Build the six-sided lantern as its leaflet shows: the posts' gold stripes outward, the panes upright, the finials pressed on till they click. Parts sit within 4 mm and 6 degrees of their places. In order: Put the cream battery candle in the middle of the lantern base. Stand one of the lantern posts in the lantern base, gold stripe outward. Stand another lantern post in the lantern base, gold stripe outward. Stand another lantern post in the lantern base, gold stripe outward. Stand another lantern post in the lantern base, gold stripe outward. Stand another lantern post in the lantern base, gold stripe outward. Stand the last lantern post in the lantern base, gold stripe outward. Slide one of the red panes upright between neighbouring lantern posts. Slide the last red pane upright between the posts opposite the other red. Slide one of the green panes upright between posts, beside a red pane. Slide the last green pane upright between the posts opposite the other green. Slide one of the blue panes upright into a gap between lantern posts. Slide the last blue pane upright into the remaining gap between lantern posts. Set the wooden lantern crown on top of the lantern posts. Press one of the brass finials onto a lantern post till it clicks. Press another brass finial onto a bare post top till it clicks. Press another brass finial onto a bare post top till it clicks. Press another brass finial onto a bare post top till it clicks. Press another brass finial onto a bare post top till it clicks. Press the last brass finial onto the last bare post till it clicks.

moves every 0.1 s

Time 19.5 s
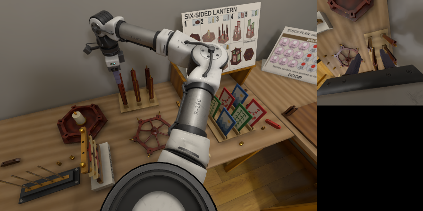C552 R455609377500600500474500597055e532558331 E500552

R500508500
R500517499
R500525499
R500528500
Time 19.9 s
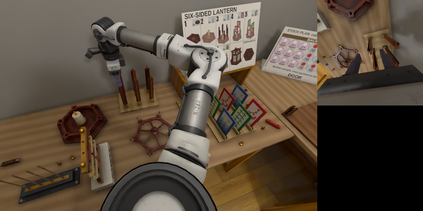C552 R455616377500600500474500597055e532561331 E500552

R501529500
R500526500500499500500
R500520500
R499514500
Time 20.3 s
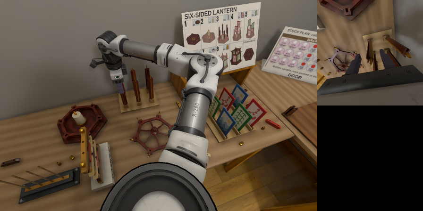C552 R455626377500600500474500596055e533566331 E500552

R500507500
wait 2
R500500500500500500460
R500500500500500500460
R500500500500500500460
